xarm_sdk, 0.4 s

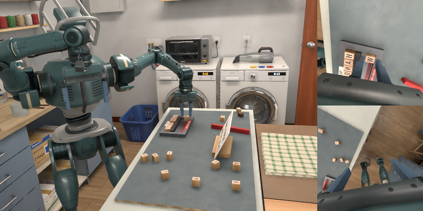R 478 -44 1175, 0 0 -100, 0 -100 0, 110. L 159 499 915, 0 -1 -100, 67 74 -1, 31. Base. Camera 1383 -195 1456, -86 38 -33, 42 90 -7
right.set_servo_cartesian([478.4, -43.6, 1174.8, -180.0, 0.0, 0.0])
right.set_gripper_position(850)
left.set_servo_cartesian([159.2, 498.9, 914.7, -179.5, 0.6, 138.0])
left.set_gripper_position(239)
base.move(0.0, 0.0, 0.0)

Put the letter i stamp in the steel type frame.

right.set_servo_cartesian([478.5, -43.9, 1174.4, -180.0, 0.0, 0.0])
left.set_servo_cartesian([188.5, 474.1, 934.7, -179.1, 0.6, 129.2])
left.set_gripper_position(272)
